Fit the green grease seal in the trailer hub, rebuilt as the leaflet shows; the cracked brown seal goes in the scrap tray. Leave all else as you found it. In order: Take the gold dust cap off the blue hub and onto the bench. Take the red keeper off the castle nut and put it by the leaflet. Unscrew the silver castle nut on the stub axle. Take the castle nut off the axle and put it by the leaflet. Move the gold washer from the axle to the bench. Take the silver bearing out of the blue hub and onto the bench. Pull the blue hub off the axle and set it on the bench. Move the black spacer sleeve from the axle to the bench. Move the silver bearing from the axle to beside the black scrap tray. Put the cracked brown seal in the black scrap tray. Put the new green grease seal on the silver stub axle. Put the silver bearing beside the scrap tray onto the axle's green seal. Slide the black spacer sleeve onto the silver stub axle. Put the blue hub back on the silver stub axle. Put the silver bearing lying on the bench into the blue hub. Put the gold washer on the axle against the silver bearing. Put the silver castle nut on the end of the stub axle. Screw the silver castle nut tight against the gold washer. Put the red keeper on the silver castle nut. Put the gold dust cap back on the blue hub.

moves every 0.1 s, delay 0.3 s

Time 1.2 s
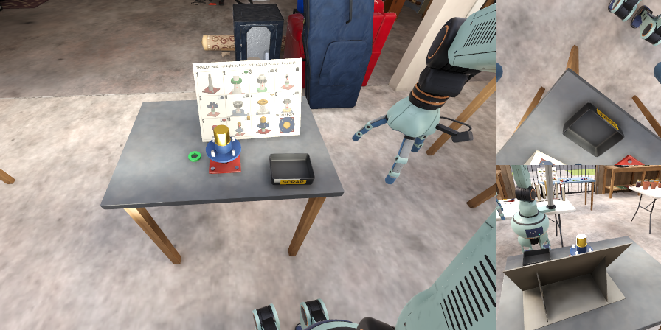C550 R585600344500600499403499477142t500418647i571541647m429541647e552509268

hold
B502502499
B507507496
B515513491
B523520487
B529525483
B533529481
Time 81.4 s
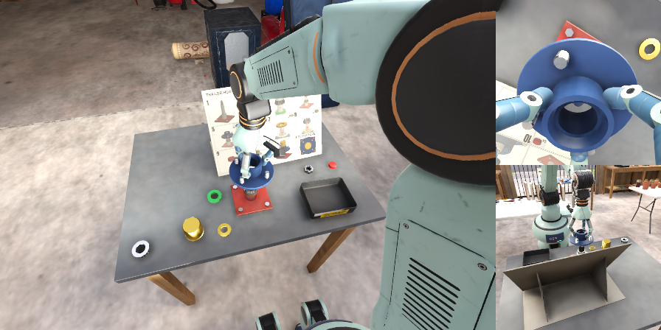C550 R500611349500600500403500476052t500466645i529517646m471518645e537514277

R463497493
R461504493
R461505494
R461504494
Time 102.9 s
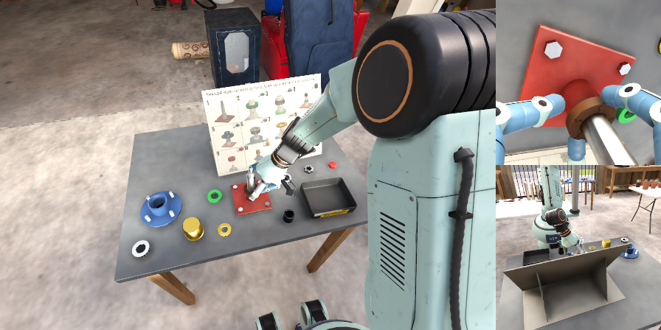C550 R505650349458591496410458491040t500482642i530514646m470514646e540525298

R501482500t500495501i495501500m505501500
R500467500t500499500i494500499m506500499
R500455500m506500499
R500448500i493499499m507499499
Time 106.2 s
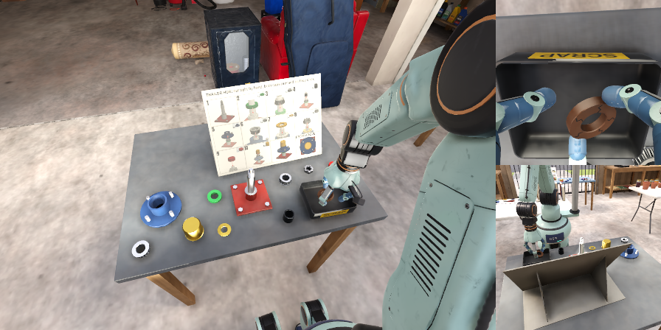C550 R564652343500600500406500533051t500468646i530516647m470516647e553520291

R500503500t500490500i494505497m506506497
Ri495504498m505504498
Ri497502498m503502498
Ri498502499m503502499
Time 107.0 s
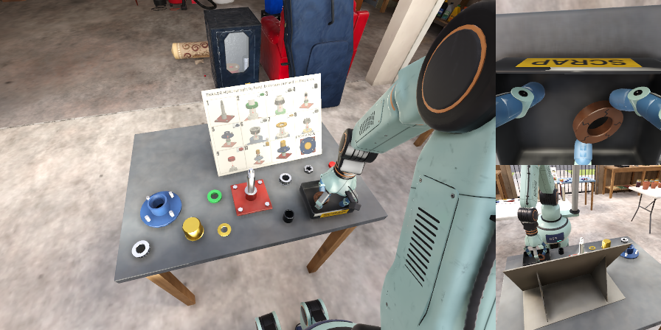C550 R564656343500600500406500533065t500457647i531523645m469524645e553522294

Ri502500500m498500500
Ri502500501m498500501
Ri504498501m495497501
Ri504498501
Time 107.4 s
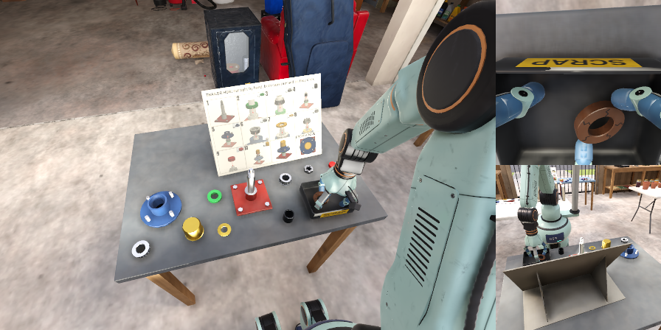C550 R564656343500600500406500533067t500457647i532524645m468525645e553522294

R500498500i503498501m496497501
R500490500
R500482499
R500474499i501500500
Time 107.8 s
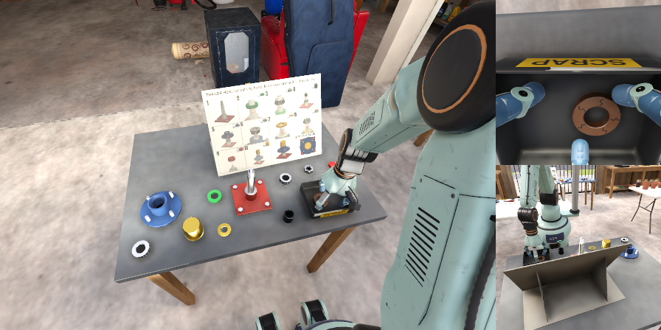C550 R564656343500600500406500533070t500457647i536522646m463522646e553522294

R500471500
R500473500
R500480500
R500490501
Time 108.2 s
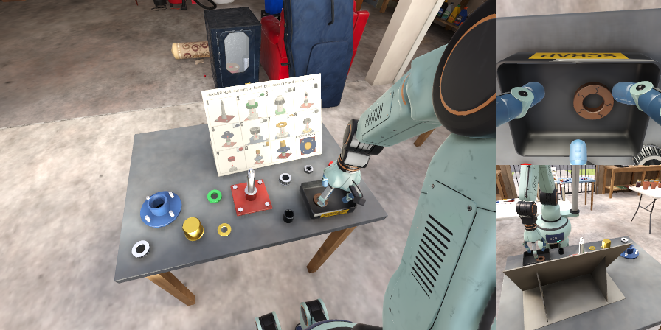C550 R564644343500600500406500533071t500457647i538522647m462522647e552517286

R500497500
R500500500
hold
R500496500
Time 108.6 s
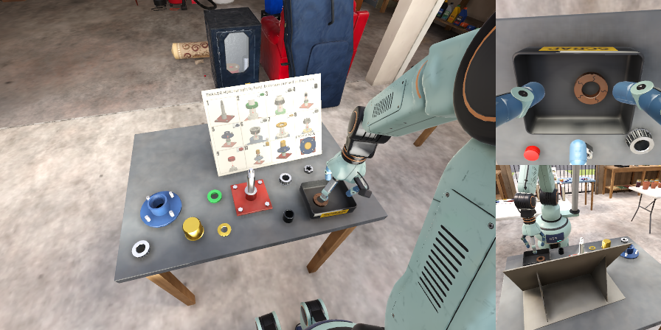C550 R564640343500600500406500533071t500457647i538522647m462522647e552515283

R500482500
R500467500500502500500
R499455500500507500500
R493453500499512500500t500501500i499499500m501500500
R477463500499513500500t500506499i493495498m508496498
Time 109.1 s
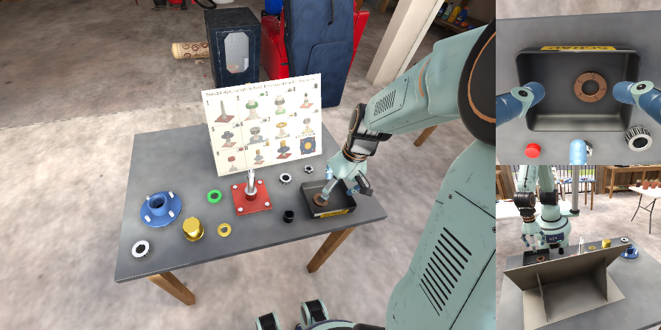C550 R564635343500600500406500533071t500457647i538522647m462522647e551513278

R461476501500512500500t500501500i499499500m501500500
R451489502500510500500t500507499i491495498m509495498
R447497502500508501500t500500501i500501501m499500501
R445501502499508501500
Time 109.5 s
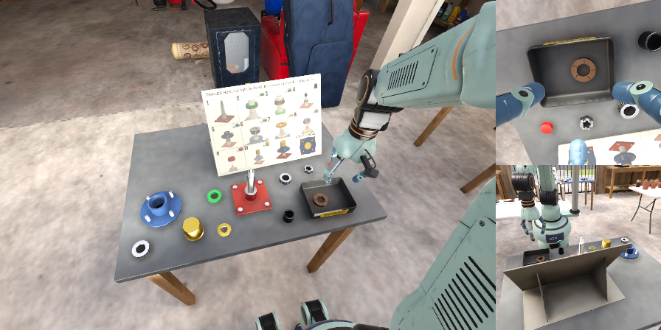C550 R557617343500600500413500548064t500460646i535520646m465520646e548510268

R445501502499508501500
R445501502500507501500t500499500
R444501501500507502500i501500500
R445501501500507502500
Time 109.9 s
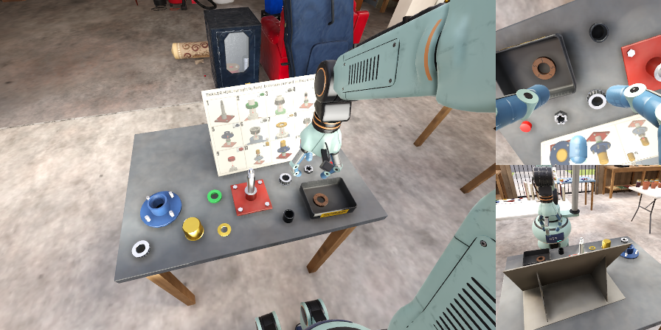C550 R532615344501600500421501561063t500460647i534520647m466519647e545510269

R446500502500507501500
R445501502500508501500
R445501502500508501500
R445501501500507501500
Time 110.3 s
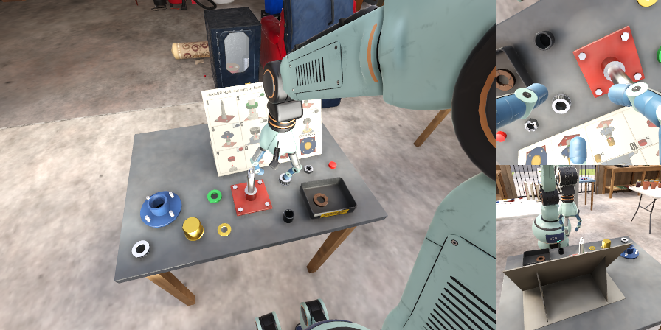C550 R511615344501600500427501568064t500460647i534520647m466520647e539512274

R445503502500507501500
R447510502500507501500
R452520502500507501500
R466535501500505502500
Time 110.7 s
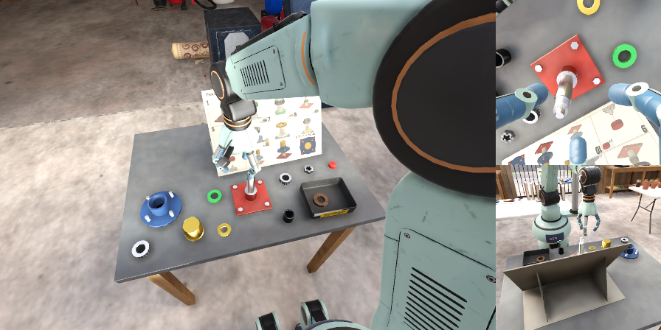C550 R487615345501600500435501576064t500460647i534520647m466520647e530517280

R480547501
R492553501
R498552500
R500544500
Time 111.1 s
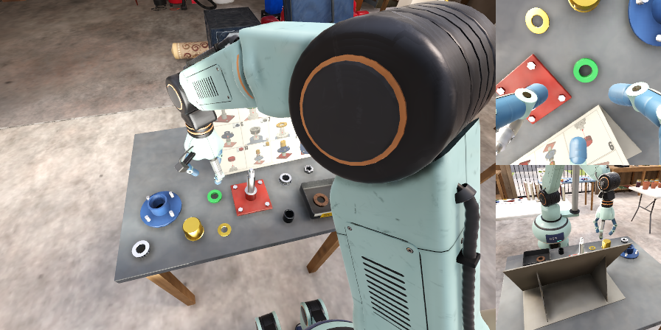C550 R470626345500600500442501581064t500460647i534520647m466520647e520524288

R501531500
R501516500
hold
R500500500
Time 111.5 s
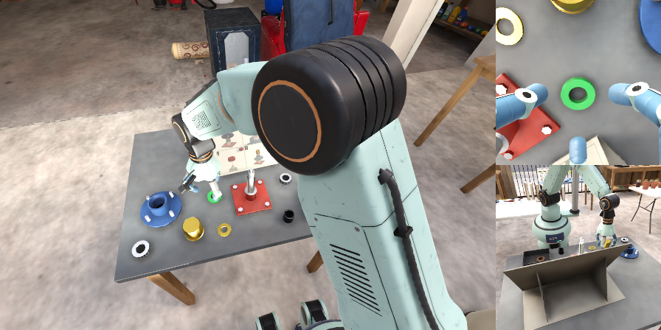C550 R468646345500600499442500581064t500460647i534520647m466520647e515531295

hold
R501504502
R504515509
R505523513
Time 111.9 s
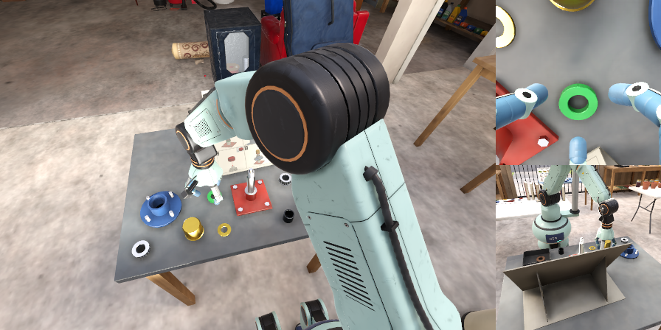C550 R468649345499600500442500581064t500460647i534520647m466520647e515532295

R503524509
R501518503t500505500i495497500m505498500
R500510500
Rt500505500m505498500
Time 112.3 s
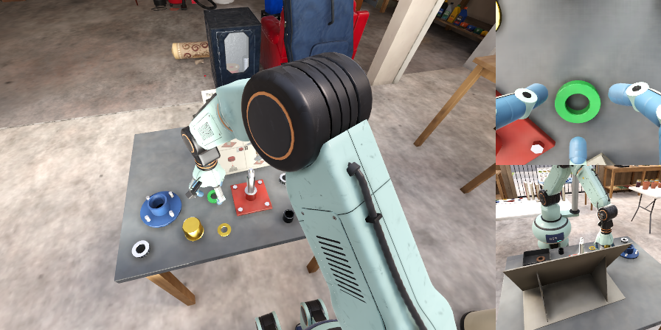C550 R470657349500600499442500581064t500460647i534520647m466520647e513537299

Rt500505500i495497500m505498500
Rt500505500i495497500m504497500
Rt500505500m504497500
Rt500505500i495497500m504497500
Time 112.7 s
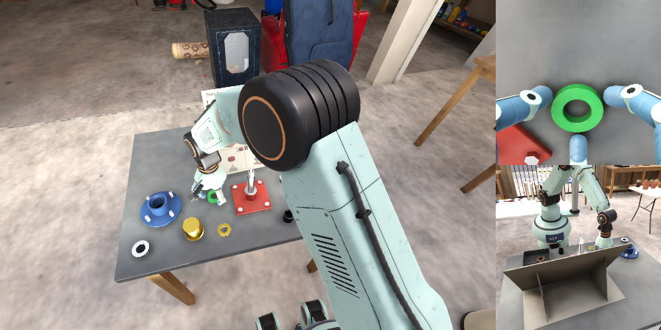C550 R470659349500600500442500581054t500465647i529517647m469518647e512538300

Rt500500499i500499500m504498500
Rm505498500
R500501500t500504499i495497499m504498499
Rt500509498i490495497m507497497
R500500499t500512497i486493495m510494496
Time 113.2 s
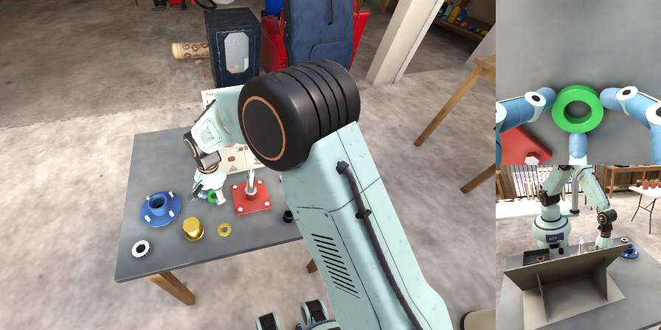C550 R470659349499600500442500581047t500468647i527516647m473515647e512538300

hold
R500499500i488492495m510494496
hold
Rm511494496
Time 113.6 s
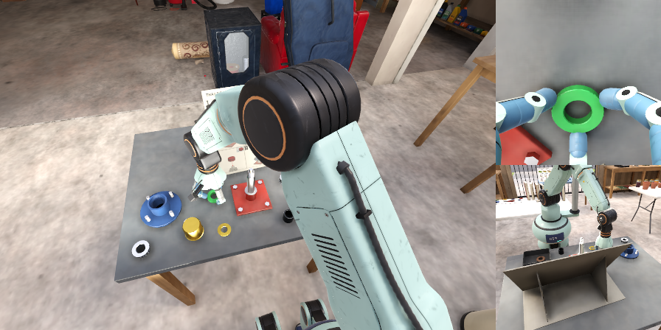C550 R470659349499600500442500581044t500469646i525516647m474514646e512538300

R500499500
hold
hold
R500496500t500511496i487491494m513493495
R500491500t500514496i484489493m515491494
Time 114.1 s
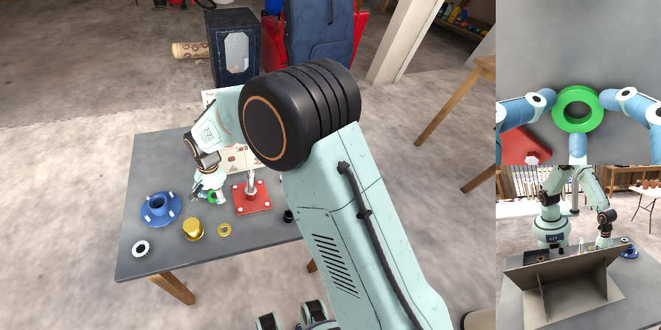C550 R470659349499600500442500581044t500469646i525515647m474514646e512537300

R500480500t500514495m516491493
R500469500500499499500
R500457499500494499500
R501449500500489500500
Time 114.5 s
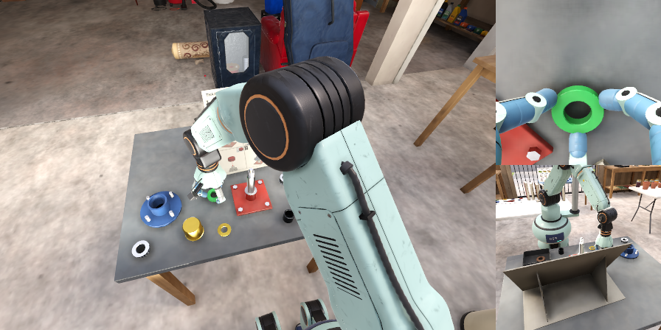C550 R470656349499600500442500581044t500470646i525515646m474514646e514535299

R504445500500484500500
R510447500500480500500
R524455500500472500500
R538466500500465499500
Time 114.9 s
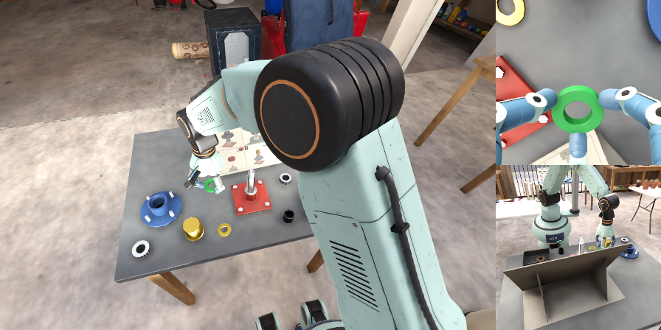C550 R471633349500600500430500572043t500470646i525515646m475514646e519527291

R548479499500461499500
R552488499499461499500
R546494500499466499500
R535496500500474499500
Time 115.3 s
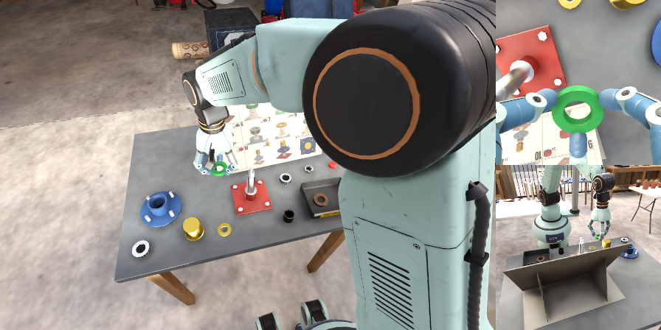C550 R482619349499600501407499537043t500470646i525515646m475514646e530518283

R518498500500486499500
R506500500500495499500
hold
hold
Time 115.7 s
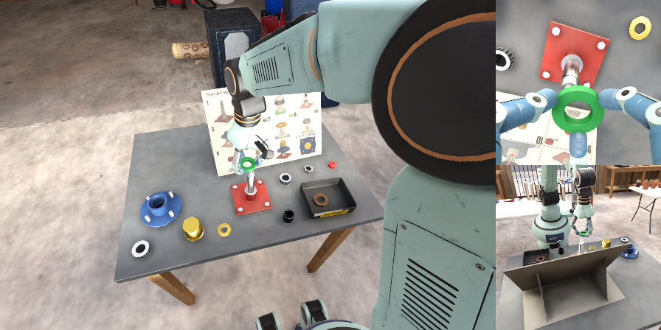C550 R500616349499600500400499493043t500470646i525515646m475514646e536515279

R499510500
R499520500
R499527500
R500531500
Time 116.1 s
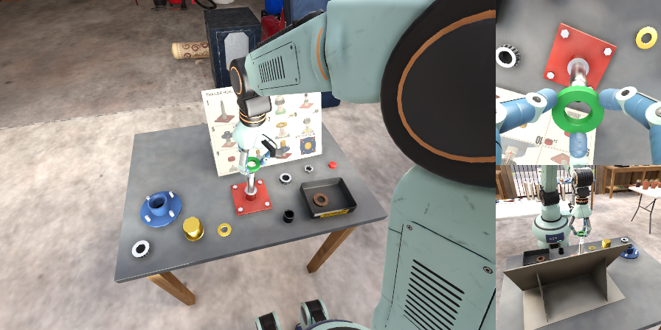C550 R501616349500600500400500491043t500470646i525515646m475514646e536515280

R500532500
R500532500
R500532500
R500531500
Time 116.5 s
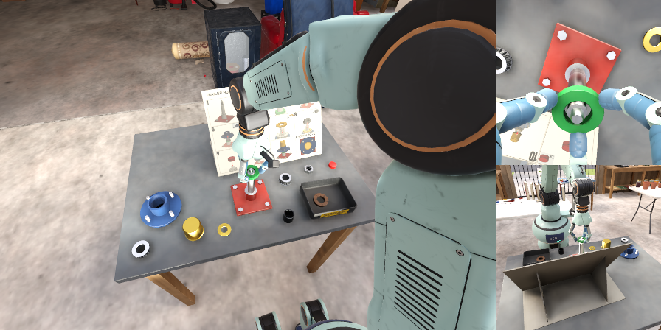C550 R500629349500600499400500491043t500470646i525515646m475514646e533518285

R500525500
R500518500t500510497i487492495m512493496
R500509500t500504499i495497499m504498499
R500503500t500499500i501501500m499501500
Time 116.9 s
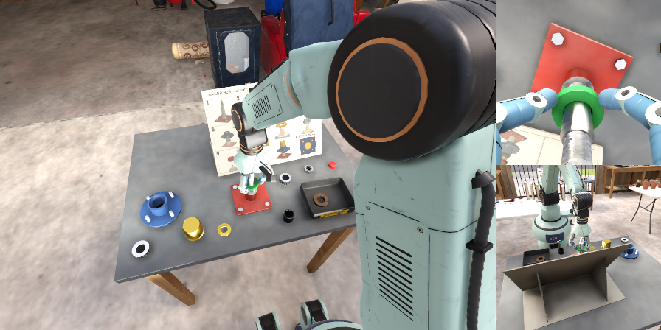C550 R500642349500600499400500491043t500470646i526515646m475514646e530523291

R500501500t500497500i503502500m497502500
Rt500495500i504502500m496502500
Rt500491500i508505500m492505500
Rt500493500i507504500m493504500
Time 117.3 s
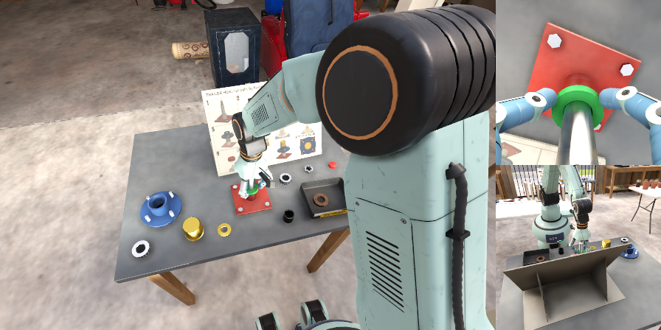C550 R500646349500600500400500491048t500468647i527516647m473516646e530524292

Rt500496500i504502500m495503500
R500497500
R500484500
R500469500
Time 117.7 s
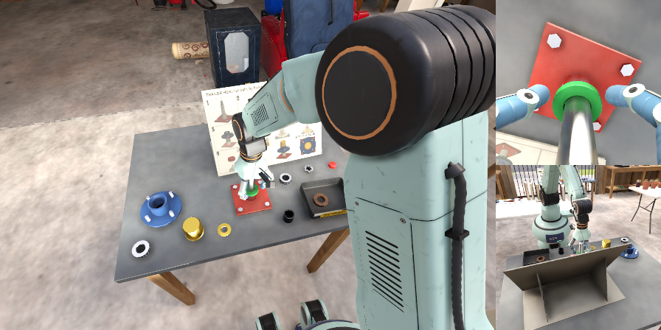C550 R500646349500600500400500491063t500460647i534520647m466519646e530524292

R500455499
R502448500
R509450504
R518459509
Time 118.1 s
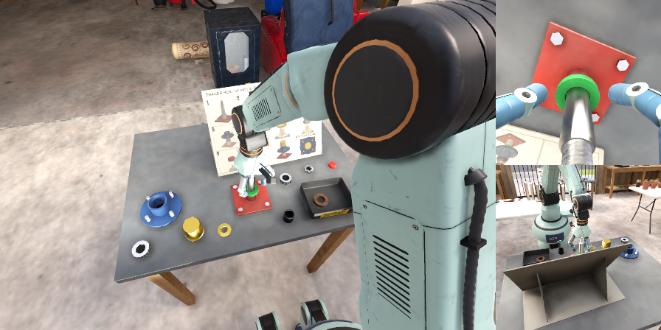C550 R500634349500600500400500491064t500460647i534520647m465520646e533519286

R533479515
R545499520
R550508523
R548512523
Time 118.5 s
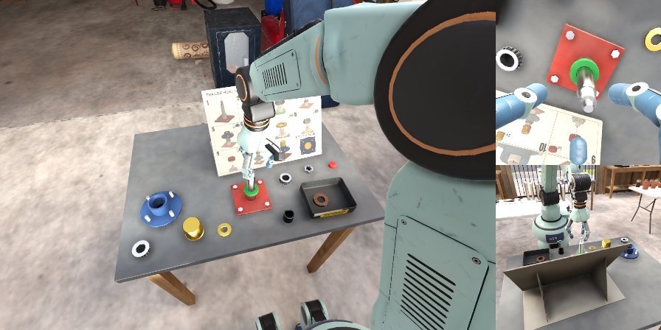C550 R509617353500600500400500491064t500460647i534520647m465520646e538515280

R541525519
R532538515
R518548508
R506552503
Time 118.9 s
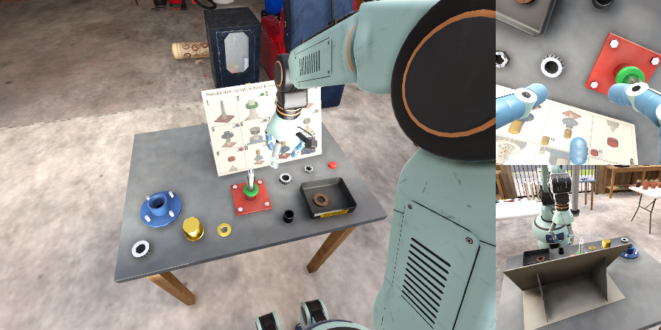C550 R527621361499600499400499491064t500460647i534520647m465520646e542518287

R500547500501500499500
R499536500
R499520499
R500506499
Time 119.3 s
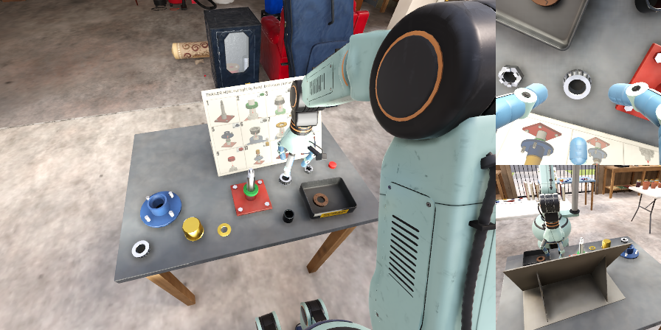C550 R534644364500600499400500491064t500460647i534520647m465520646e542525298

hold
R500500500
R499502501
R497511505
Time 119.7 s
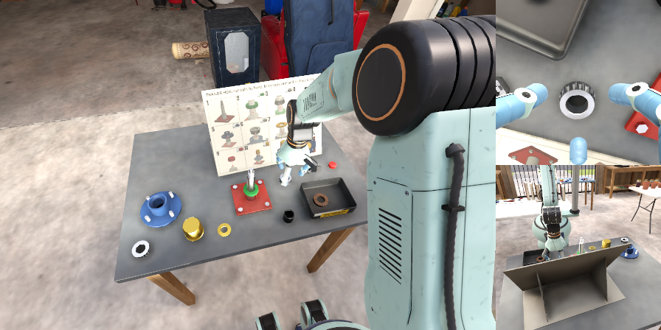C550 R534649364500600500400500491064t500460647i534520647m465520646e542527300

R495520509
R496522508
R498519503t500505500i495497500m504498500
R500511500
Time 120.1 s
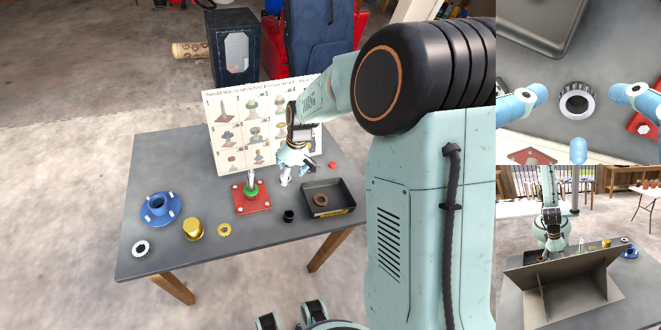C550 R533652366500600500400500491064t500460647i534520647m465520646e541530304

R500504500t500505500m504498500
Rt500505500i495497500m504498500
Rt500505500i495497500m504498500
Rt500505500i495497500m504498500
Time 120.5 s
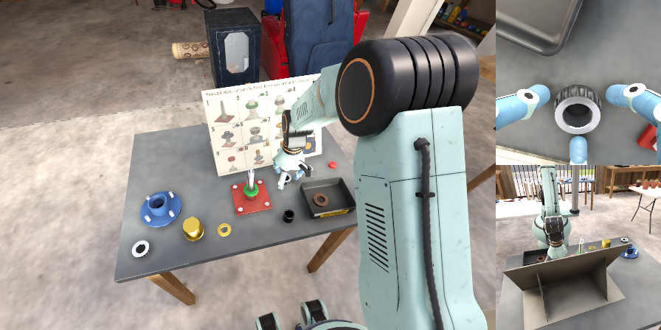C550 R532659367500600500400500491056t500464647i530518647m468519646e540533307

Rt500505500i495497500m504497500
Rt500505500i495497500m504497500
Rt500501500i499500500m504497500
Rm504498500
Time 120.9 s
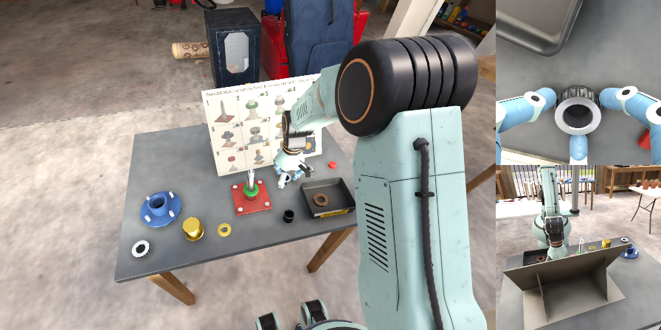C550 R532659367500600500400500491044t500470647i525515647m473516646e540533307

Rt500502499i498498499m501500500
Rt500510497i488493495m509495497
Rt500516495i481488492m516491493
Rt500516494i480488491m517490492
hold
R500499500i482488491
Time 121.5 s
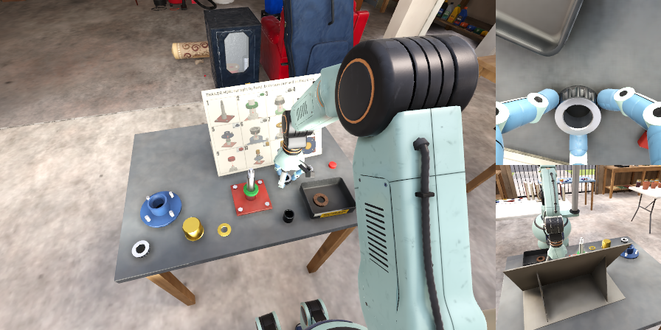C550 R532659367500600500400500491039t500473647i523514647m476514646e540533307

R500493500
R500485500
R500470500
R500456500t500515494i481487490m518490491
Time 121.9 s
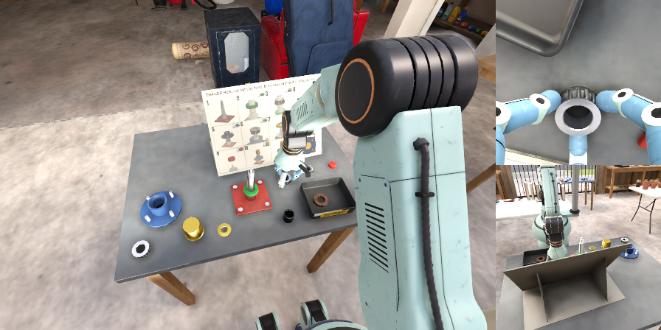C550 R532658367500600500400500491038t500473646i523514647m476513646e540533306

R500448499t500517493i479486489m520489490
R498446498t500519492i476485487m522487488
R490448495t500520491i475484486m523487487
R480453490
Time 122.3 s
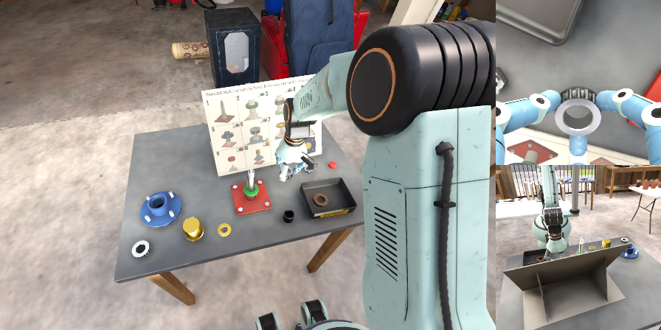C550 R532644367500600500400500491038t500473646i523514647m477513646e542525298

R469465482m523487488
R459478476
R454486474
R453491474
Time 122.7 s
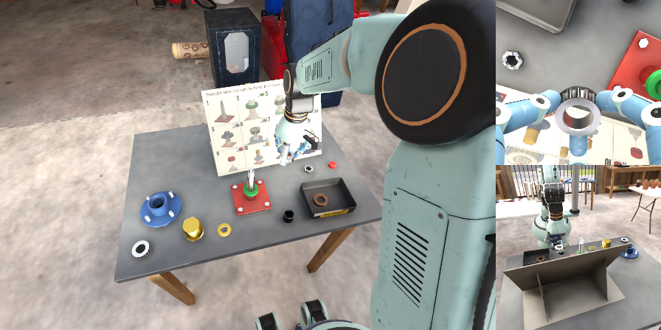C550 R526622364500600501400500491037t500473646i523514647m477513646e541518286

R461494478
R470495483
R483497491
hold
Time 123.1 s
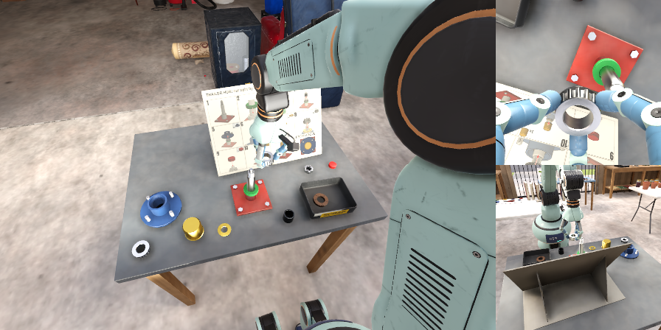C550 R507617353501600500400501491037t500473646i523513647m477513646e537515280

hold
hold
R500510500
R500520500
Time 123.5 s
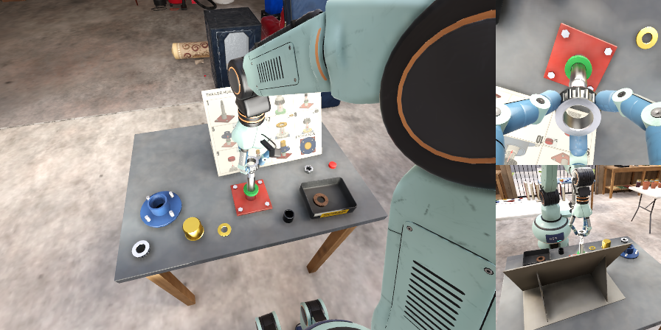C550 R501616349501600500400501491037t500473646i523513647m477513646e536515279

R500527500
R500530500
R500531500
R500531500
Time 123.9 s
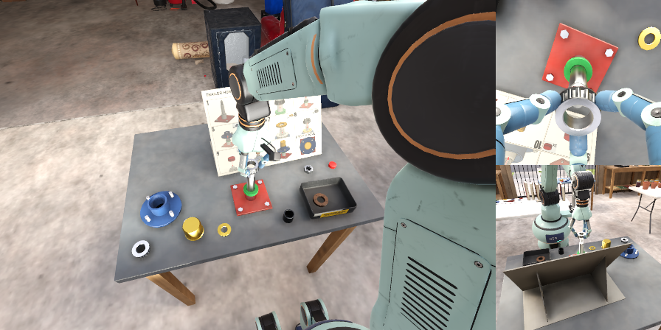C550 R501622349500600500400500491037t500473646i523513647m477513646e535516282

R500530500
R500530500
R500524500
R500517500t500515494i481488491m518490492
